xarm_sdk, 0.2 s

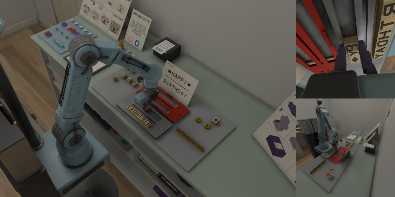R 431 -115 50, -10 -1 -99, -99 0 10, 23. Camera -190 -774 1087, 46 49 -74, 73 -68 0
arm.set_servo_cartesian([430.9, -115.4, 50.4, 174.1, -0.3, -89.8])
arm.set_gripper_position(266)

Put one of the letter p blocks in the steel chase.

arm.set_servo_cartesian([431.5, -113.2, 46.4, 174.3, -0.3, -89.7])
arm.set_gripper_position(152)
